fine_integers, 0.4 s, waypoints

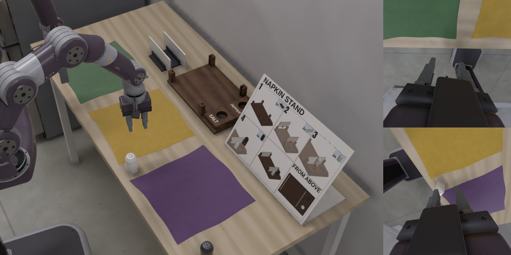R 475 -48 164, -2 -1 -100, 100 -8 -2, 39. L 301 329 143, 0 0 -100, 0 -100 0, 56. Base. Camera 194 -1240 1404, 26 65 -72, 93 -37 0
47463,-4794,16373,-23080,-21228,262,3901,30084,32866,14268,-31391,-3,71,5597,0,0,0

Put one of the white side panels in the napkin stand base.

48079,-3346,15911,-22550,-21857,105,3901,30074,32824,14282,-31390,-6,71,5597,0,0,1
